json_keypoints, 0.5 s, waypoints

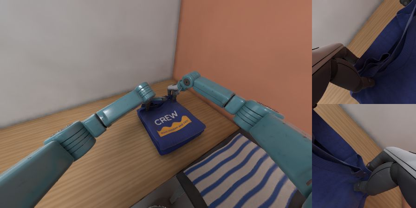R 684 -189 891, 1 1 -100, 92 40 2, 2, tips 15 33 126, 21 50 125, 7 51 125. L 623 -18 890, 2 0 -100, -99 -13 -2, 3, tips 16 -33 125, 21 -50 126, 6 -51 126. Base. Head -8 42. Camera 164 -12 1335, 74 -10 -67, -14 -99 0
{"right": {"points": [682.3, -190.0, 1010.6, 673.6, -193.5, 890.4, 694.2, -184.6, 890.8], "thumb": [15.4, 33.1, 125.6], "index": [21.1, 49.9, 125.5], "middle": [7.3, 51.2, 125.4]}, "left": {"points": [620.8, -17.7, 1009.9, 611.3, -19.3, 889.8, 634.0, -16.4, 890.1], "thumb": [16.0, -33.1, 125.3], "index": [21.3, -50.4, 125.6], "middle": [6.5, -51.5, 126.0]}, "base": [0.0, 0.0, 0.000], "head": [-0.141, 0.735]}

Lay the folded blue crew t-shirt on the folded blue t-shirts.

{"right": {"points": [683.9, -189.8, 1012.1, 644.0, -206.8, 891.4, 726.9, -171.0, 892.8], "thumb": [15.5, 1.8, 124.4], "index": [20.7, 90.2, 125.3], "middle": [4.0, 89.1, 125.4]}, "left": {"points": [622.3, -17.9, 1011.2, 579.6, -23.6, 890.5, 668.6, -12.1, 891.9], "thumb": [14.8, -1.7, 124.2], "index": [21.5, -89.7, 125.5], "middle": [4.1, -88.1, 125.7]}, "base": [0.2, 0.0, 0.000]}
